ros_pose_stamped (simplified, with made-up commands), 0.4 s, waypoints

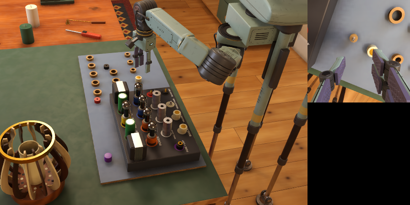R 577 -49 114, -1 0 -100, 45 -90 -1, 44. Base. Camera 881 1125 952, -22 -73 -65, -97 24 6
pose: {position: {x: 0.5773, y: -0.0487, z: 0.1137}, orientation: {x: -0.973, y: -0.229, z: 0.003, w: 0.003}}
gripper: {position: 0.0440}
base: {forward: 0.0000, left: 0.0000, turn_left: 0.000}

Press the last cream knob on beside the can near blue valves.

pose: {position: {x: 0.5862, y: -0.0825, z: 0.0716}, orientation: {x: -0.973, y: -0.229, z: 0.001, w: -0.001}}
base: {forward: -0.0001, left: -0.0001, turn_left: 0.000}
